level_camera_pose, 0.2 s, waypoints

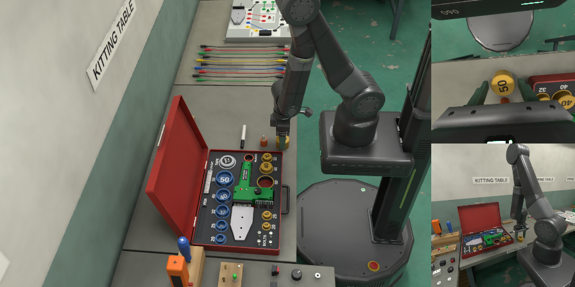R 145 1156 1108, 0 100 0, -13 0 -99, 65. Base. Camera 1191, -7 72 69, 100 9 0
R536789527500600500487500401065 B500500500

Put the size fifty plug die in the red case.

R536789527500600500488500401041
